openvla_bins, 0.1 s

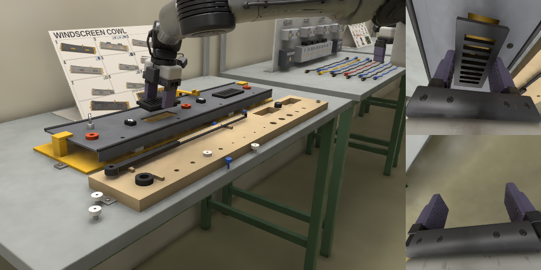R 657 -272 1333, -2 94 34, 93 -12 36, 94. L -121 -99 1051, -16 91 38, 77 36 -53, 56. Base. Camera 344, 2 -94 -34

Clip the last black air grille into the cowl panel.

128 128 128 128 128 128 255 128 133 130 128 128 128 124 128 128 128
